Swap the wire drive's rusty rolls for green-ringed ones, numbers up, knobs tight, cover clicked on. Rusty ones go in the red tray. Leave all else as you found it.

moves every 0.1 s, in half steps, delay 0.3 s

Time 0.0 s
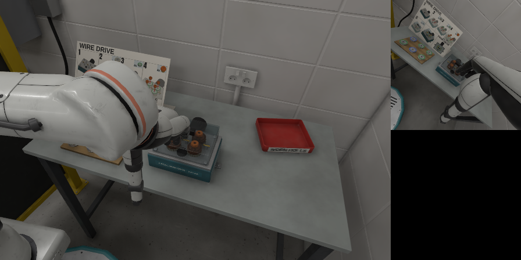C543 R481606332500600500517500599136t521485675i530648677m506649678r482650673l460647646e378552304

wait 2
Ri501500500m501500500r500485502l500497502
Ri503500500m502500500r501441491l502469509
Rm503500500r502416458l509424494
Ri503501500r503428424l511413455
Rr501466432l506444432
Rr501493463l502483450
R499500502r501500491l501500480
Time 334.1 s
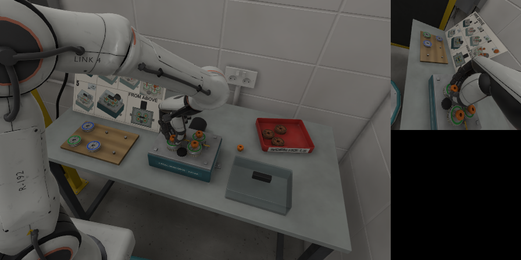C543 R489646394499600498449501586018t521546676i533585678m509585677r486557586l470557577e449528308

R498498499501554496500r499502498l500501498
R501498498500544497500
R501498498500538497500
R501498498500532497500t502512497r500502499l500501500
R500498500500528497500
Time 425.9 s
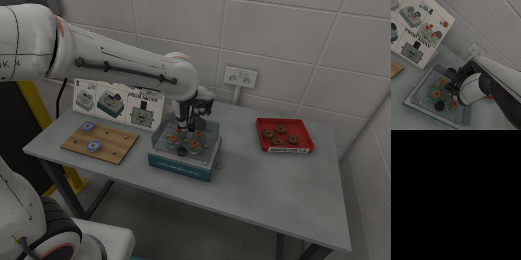C543 R500636398500600500531500595012t521550676i534583678m508583677r486560580l469559572e435526294

R501508498
R500510500
R500510500
R500516500500500500500
R500520500
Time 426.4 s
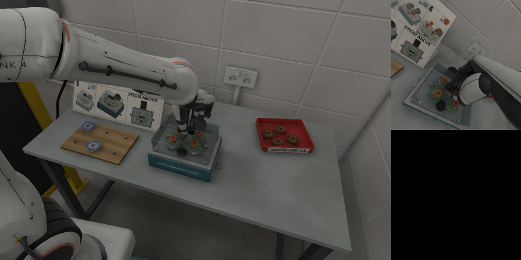C543 R500638398500600500531500595012t521550676i534582678m508583677r486560580l469559572e436526295

R500522500
R500526500
R502498501500500500500
R500498503
hold
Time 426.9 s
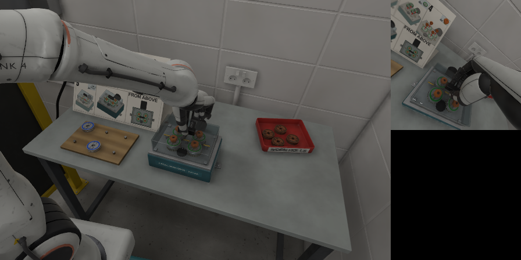C543 R500639398500600501531499595012t521549676i533581678m508582677r486560580l469559572e436526295

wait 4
R500496500
R500492500
R500490503
R500486503
R500498500
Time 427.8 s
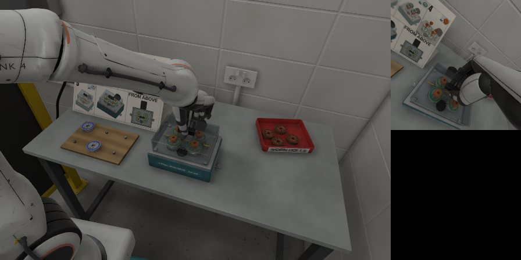C543 R500639398500600501531499595012t521549676i533582678m508583677r486560580l469559572e436526295

hold
hold
hold
hold
hold
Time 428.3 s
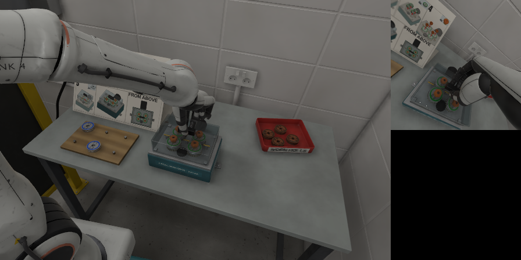C543 R500639398500600501531499595012t521549676i533582678m508583677r486560580l469559572e436526295

Rt502517495i499492497m500493497
R500496503t500502500i500499500m500499500
Rt500499500i500501500m500501500
R500492500t500499500i500502500m500502500
R500472500t500499499i500503500m500503500
R500450497t500499499i500503500m500503500
R498430490t501494499i500509500m500508500r500498503l500499502
R494420482t501488500i500513500m500513500r500497509l501497507
R490414465t501484500i500517500m500517500r500500507l501498505
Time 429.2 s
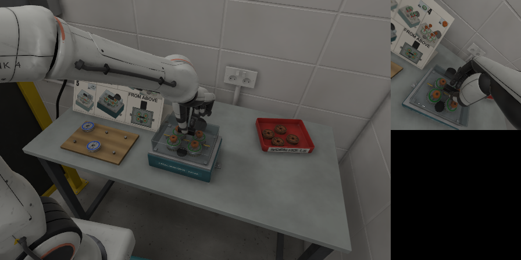C543 R500634398501600501531499595018t520546677i534584678m509585678r486560580l469559572e435526294

R487420453t500483500i500518500m500518500r500499504l501498508
R487434456t500482500i500518500m500518500r500500503
R490452465496500502500t500482500i500518500m500518500r500500503l501499506
R494476479t500486500i500513500m500513500r500501504l501500503
Rr500500503l501500502
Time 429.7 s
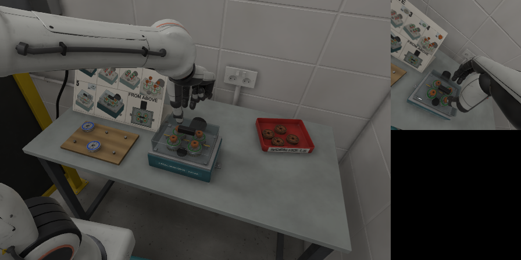C543 R497613390501600502532498595058t521527676i534606678m509606678r486558587l469556580e425527283

Rr500500503
Rr500499502
Rr500499502
hold
hold
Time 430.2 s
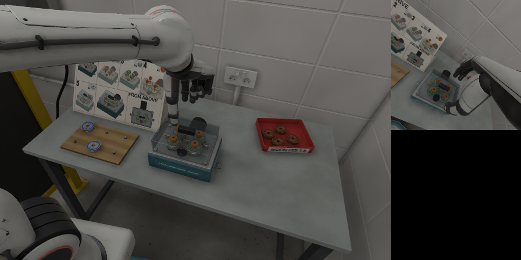C543 R496608386501600500532500595090t521510676i534622678m509622678r486558592l470555584e421529279

hold
hold
hold
hold
hold
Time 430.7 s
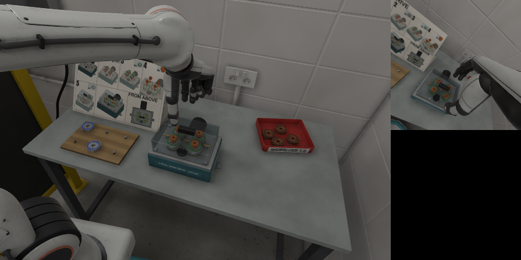C543 R496609386500600500532500595090t521510676i534622678m509622678r486557594l470555584e421528279

hold
hold
hold
hold
hold
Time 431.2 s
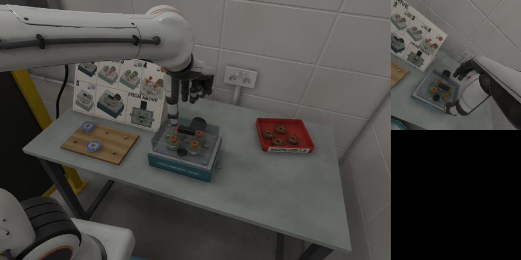C543 R496609386500600500532500595090t521510676i534622678m509622678r486557594l470555584e421528279

done
